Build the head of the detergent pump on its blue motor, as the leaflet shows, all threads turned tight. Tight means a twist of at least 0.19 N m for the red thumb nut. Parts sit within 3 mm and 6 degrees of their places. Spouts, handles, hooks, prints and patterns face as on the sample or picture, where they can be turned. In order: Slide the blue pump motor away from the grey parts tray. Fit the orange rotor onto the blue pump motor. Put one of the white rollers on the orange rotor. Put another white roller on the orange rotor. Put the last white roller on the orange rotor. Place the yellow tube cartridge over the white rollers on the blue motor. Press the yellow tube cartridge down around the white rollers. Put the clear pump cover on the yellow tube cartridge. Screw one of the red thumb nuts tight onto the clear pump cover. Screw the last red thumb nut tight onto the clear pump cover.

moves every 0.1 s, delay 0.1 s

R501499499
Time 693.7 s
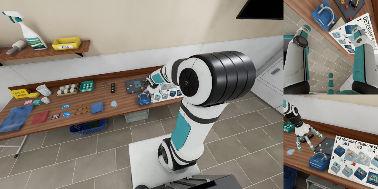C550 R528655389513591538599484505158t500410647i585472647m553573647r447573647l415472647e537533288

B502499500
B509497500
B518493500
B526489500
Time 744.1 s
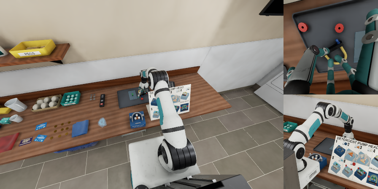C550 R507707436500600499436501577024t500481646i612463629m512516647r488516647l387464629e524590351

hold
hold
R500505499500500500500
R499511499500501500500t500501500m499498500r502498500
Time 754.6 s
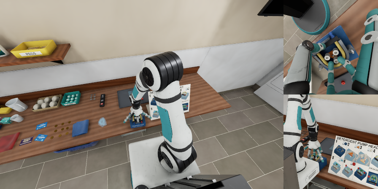C549 R491695349502600492482508598048t500463647i613463629m517525645r484524644l387464629e516545311

R500491504504500501500t500500499m518523505r480524505
R500488505505500501500t500501499m519521504r479523504
R501492500505501501500m516518502r483519502
R501496495504500501500t500505500m492489499r507490499
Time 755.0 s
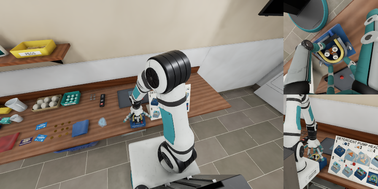C550 R491691349501600499482501598084t500462647i613463629m532544650r467546650l387464629e519541305

R502496493503500501500t500508500m496495497r499502497
R503497492503500500500t500510500m503504496r500501497
R503499492503500500500t500511500m505507497r498503497
R502500492502500500500t500511500m501502499r503496499
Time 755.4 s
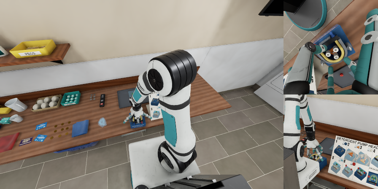C550 R491690346500600504482496598076t500472647i613463629m531543648r467545647l387464629e520539301

R502499492502500500500t500505500m496495500r505493500
R502499493503500501500t500505500m494492500r507491500
R503499492503500501500m493491500r507491500
R503500492t500502500m493491500r507491500
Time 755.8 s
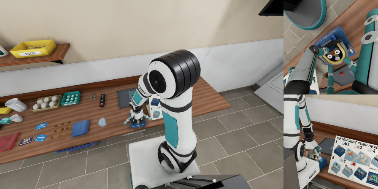C550 R492690343499600508482492598060t500480647i613463629m528539647r472538647l387464629e521538299

R502500493502500500500m493491500r507491500
R502501493m493491500r507490500
R502502493502500501500m493491500r507490500
R503505495m493490500r507490500
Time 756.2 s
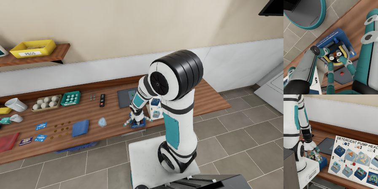C550 R492690340499599510482490598041t500482647i613463629m520528647r481527647l387464629e521537297

R502507497m493490500r507490500
R501508499m496494499r504495499
R501508500m496494499r503495499
R501509500
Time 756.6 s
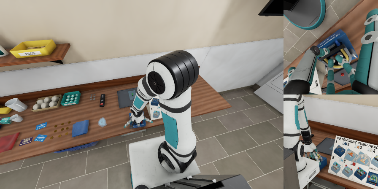C550 R493693339499599511482489598025t500482647i613463629m513518647r488517647l387464629e520538298

R501508501r501498500
R501506501
hold
hold
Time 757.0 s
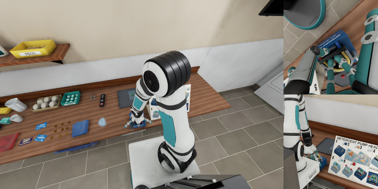C550 R493697340499599511482489598021t500482647i613463629m511515647r489515647l387464629e517540301

Rt500502500m499499500r501499500
Rt500505500m497496500r503496500
Rt500505500
Rt500506500m497496500r504496500
Rt500506500m500499500r501500500
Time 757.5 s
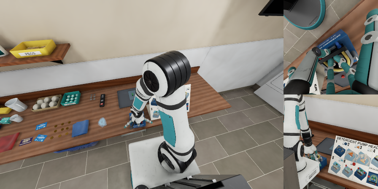C550 R493697340499599511482489598015t500486647i613463629m509513647r490513647l387464629e517540302

Rt500505497i499500501m497496497r503496497
R501500499t500513491i495502504m492489492r507489492l503501502
Rt500520485i494502505m488483487r511482487l506502505
Rt500521484i494502505m488482486r512482486l506502505
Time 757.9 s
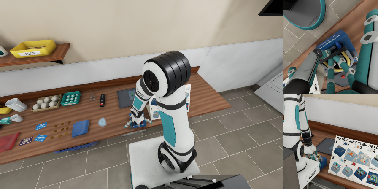C550 R493697340499599511482489598011t500488647i611464630m508512647r492512647l388464630e517540302

Rt500521485i494502505m489482487r511482487l506502505
Ri494502505l506502505
Ri494502504l506502504
Ri494502504l506502504
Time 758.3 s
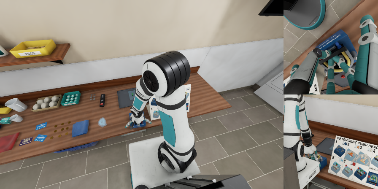C550 R493697340499599511482489598009t500489646i604466637m507511646r493511646l396466636e517540302

Ri493502504l507502504
Ri493502504l507502504
Ri493502504m490483488r510482488l507502504
Ri494502503l507502504
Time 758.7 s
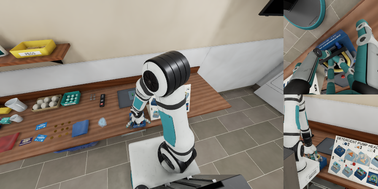C550 R493697340499599511482489598009t500489646i596469642m507511646r493511646l404469641e517541302

hold
R501497500499500500500
R501496500498500499500
R501496501496500499500
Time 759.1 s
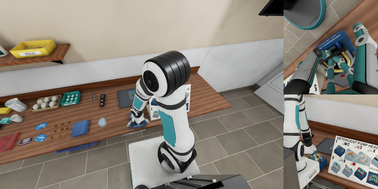C550 R493697340499599511482489598009t500489646i590471644m507511646r493511646l410471645e517540302

R501496501495500500500
R501495501495500500500
R501495501495500500500
R501496501495500499500
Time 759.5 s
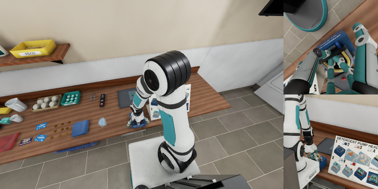C550 R493696340500600504482496598009t500488646i590471644m507511646r493511646l410471645e518541303

R501496501496501499500
R501495501497500500500i499500501m491483488r509482488
R500495501497500500500
R500496501
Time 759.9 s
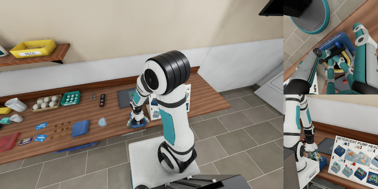C550 R493695340501600498482503598009t500488646i590471645m507510646r493510646l410471645e518541304

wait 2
R501498500t500512493m495491494r504491494
Rt500501500m500499500r501500500
R502498499t500499500m500501500r500501500
Rm501501500r500501500
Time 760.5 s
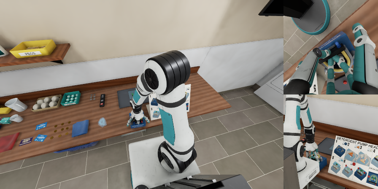C550 R493694341501600496483504598010t500487647i589471645m507511646r493511646l410471645e518541304

R502493499t500500499r499500499
R501487499499500500500t500500499m501500499r499500499
R501485500496500500500t500496499i502499499m503503499r496504499l498500499
R501487503493500499500t500495500i512496493m503504500r496504500l488496493
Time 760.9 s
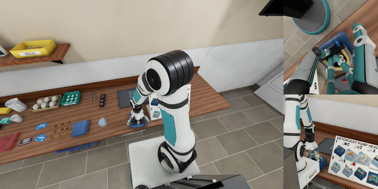C550 R493691340501600495483505598013t500486646i589471645m508512646r492512646l410471645e520540302

R500489509489500498500i515495491r497504501l487496492
R498491514485500497500i514496491m501502501l487496492
R497494519484500497500t500499500i512496491l488496491
R497496522484500497500i509497493l490497492
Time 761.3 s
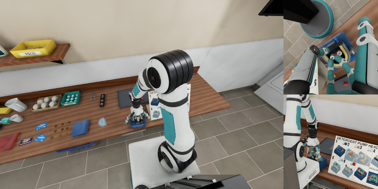C550 R492686344504598480483520596023t500481646i603466637m511515646r489516646l398467638e520542306

R498497522485500498500i506498495l495498496
R498498520486500498500l496499496
R498498517489500498500i502500498
R498498513493500499500l498499498
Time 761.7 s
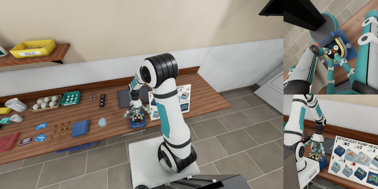C550 R491685352507591458484542589023t500480646i612463630m511516646r489516646l389464631e516551319

R500499507i501500499
hold
R502499499500500500500
R501499499
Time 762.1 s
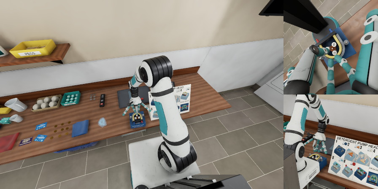C550 R490685356508588452484548586023t500480646i613464629m511516646r489516646l387463629e515555324

hold
hold
hold
Rt500502500i496501504m500501501r500500501l504502504
Rt500513499i477508517m501501504r500501503l519508515
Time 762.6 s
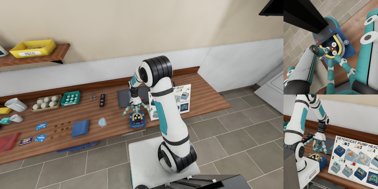C550 R490685356508587452485549586024t500480646i613464629m511516646r489516646l387463629e515555324

Rt500530493i445521527m504506508r497507507l554522527
Rt500539485i428527522r498506507l573529523
Ri436524510m500500503r501502504l566526511
Rt500515491m498498501
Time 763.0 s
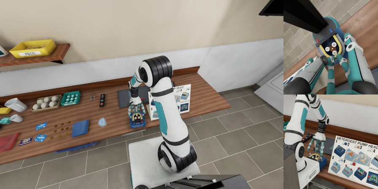C550 R490685356508587452485549586030t500515637i555485657m516522654r486523654l444487657e515555324

Rt500506496i481507498m497497500r503497500
Rt500502499i492503498m497497499r502497499l505502499
Rt500495504i492501492m496494491r506491490l508501492
Rt500485510i494499476m498497477r500497475l511499476
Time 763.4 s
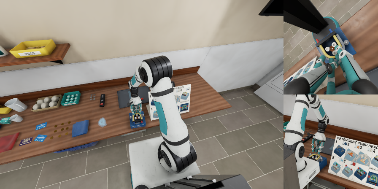C550 R490685356508587452485548586029t500524632i526496655m512518654r489519654l473497656e515555324

Rt500482512i500496460m503503462r496501461l504496460
Rt500485510i506495466m507509464r494508464l495494464
Rt500487509r496509477l490495480
Rt500491505i505498494r497506491
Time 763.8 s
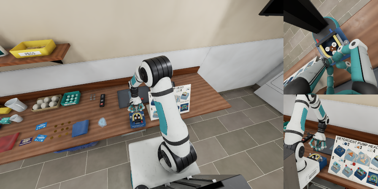C550 R490685356508587452485548586019t500508642i521493615m514518614r487517613l481494614e515555324

Rt500493504i504499497m501503497l495498497
Ri502499496l497499497
R501503501i501500497
R500509503
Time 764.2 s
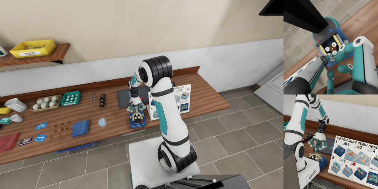C550 R490685356508587452485548586020t500501646i525492609m516522608r484521608l475492609e515555324

R500513504l500500499
R500513504
R501511502
R501508500
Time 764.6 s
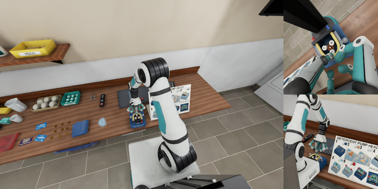C550 R490691358508587452485549586020t500500647i525492609m516522608r484521609l474492608e514558327

R501506500
R501505500
R501504500
R501504499
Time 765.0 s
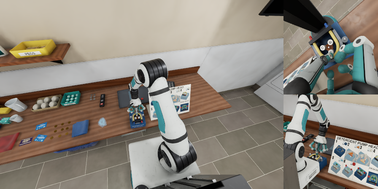C550 R489693358508587452485549586020t500500647i525492609m516522608r484521609l474492608e513560329

R501506499
R501507499
R501508499t500501499
hold
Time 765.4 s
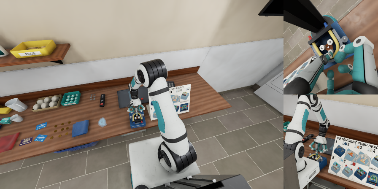C549 R489694359508587452485549586022t500497648i525492609m516522608r484521609l474492608e512561330

Rt500505497
Rt500506496
Rt500507496
R501501499501500500500t500506497
R501498500
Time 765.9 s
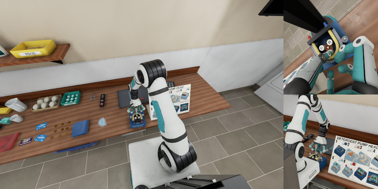C550 R489695358509587452485549586023t500495649i525492609m516522608r484521609l474492608e512562330

R501494500t500507497
R501491501t500508496
R501491502t500509495
R501494503t500506496
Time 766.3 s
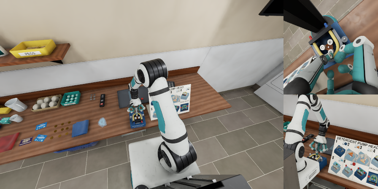C550 R489693359509588452485548586021t500502646i525492609m516522608r484521609l474492608e513560329

R501496503t500499501
Rt500496503
Rt500496503
Rt500498501
Rt500499500
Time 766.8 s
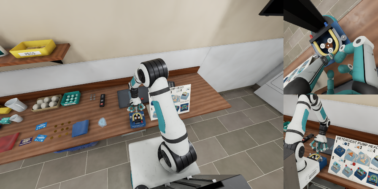C550 R489691360509588452485548586021t500501647i525492609m516522608r484521609l474492608e513560329

R501499499501500500500
R501499498503500501500
R501499498505500501500
R501499497506500501500
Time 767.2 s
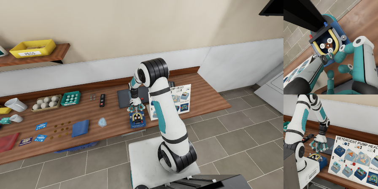C550 R489691359508589455484546588020t500500646i525492609m516522608r484521609l474492608e513559328

R500500497506500501500
R500500498505500501500
R501501499503500501500
R501502499
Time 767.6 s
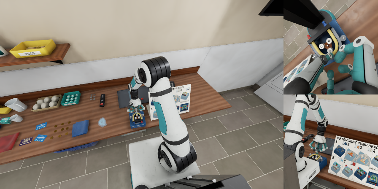C550 R489692359507592462484539591020t500500646i525492609m516522608r484521609l474492608e514556325

R501504499
R501504500
R501503500
hold
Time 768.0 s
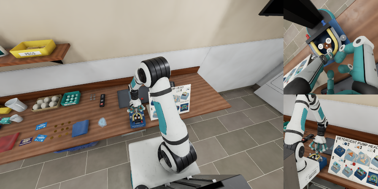C550 R489693359507592462484538591021t500499647i525492609m516522608r484521609l474492608e514556325

hold
R501504499
R501506499
R502507499t500502499
R502508499
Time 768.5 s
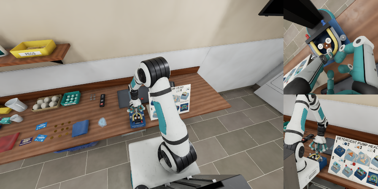C549 R489693360507592462484538591021t500499647i525492609m516522608r484521609l474492608e513557326

R501509499
Rt500503499
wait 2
R501510499
R501512500t500503498
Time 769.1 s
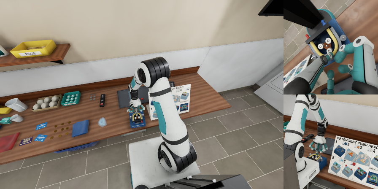C549 R489693360507592462484538591021t500499647i525492609m516522608r484521609l474492608e513557326

R501514500
R502515500
hold
hold
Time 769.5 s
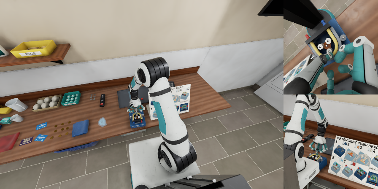C549 R488694360507592462484539591021t500499647i525492609m516522608r484521609l474492608e513557327

R501516500
R501517500
R501518499t500504498
R501519499
R501519500
hold
Rt500504499
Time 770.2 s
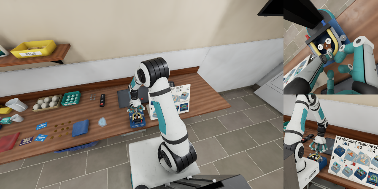C549 R488694361507592462484539591020t500500646i525492609m516522608r484521609l474492608e512558328

hold
hold
R501517500
R501515500t500503499
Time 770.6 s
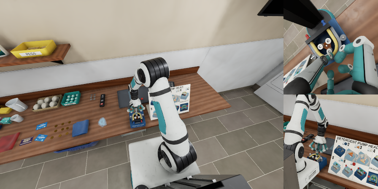C549 R488694361507592462484539591020t500500647i525492609m516522608r484521609l474492608e512558328

R501513500t500503499
R501510500t500505497
R501508500t500507496
R501506500
